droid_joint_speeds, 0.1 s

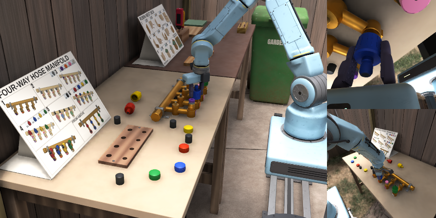R joints 40 31 42 120 -44 46 -125, 479 -58 68, 1 0 -100, -69 -72 -1, 37. Torso joints 493. Camera 204 1311 662, 27 -86 -44, -95 -30 0

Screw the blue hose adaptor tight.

[-0.42, -0.18, -0.49, 0.08, 0.46, -0.20, 1.84, 0.60, 0.000]
